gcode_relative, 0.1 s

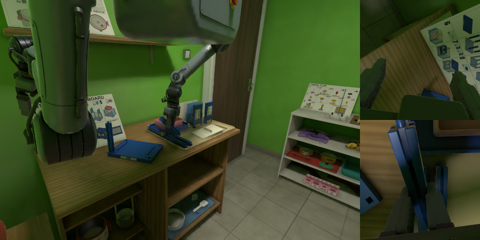R 336 -450 104, 16 -3 -99, -14 -99 1, 21. L 524 128 333, 49 -11 -86, 47 -80 37, 94. Base. Camera -233 418 500, 47 -82 -33, -86 -51 2

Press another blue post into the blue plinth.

T1 G91 G1 X16.6 Y14.1 Z5.5 A0.0 B-6.1 C2.0 S0.3
